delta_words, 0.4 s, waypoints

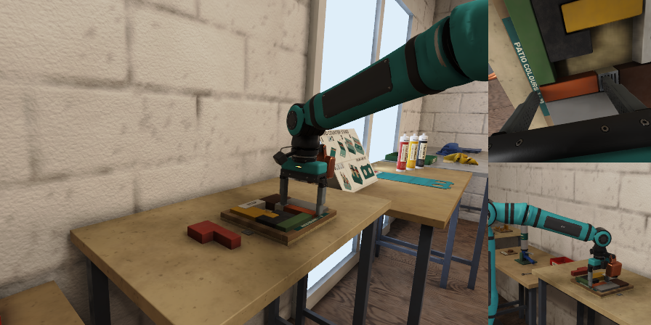R 158 238 718, -1 100 0, -74 -1 67, 98. Camera 1132, 0 17 98, 100 -3 0

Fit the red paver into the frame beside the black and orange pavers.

R left 1 up 10 near 1 ccw 1 close 23
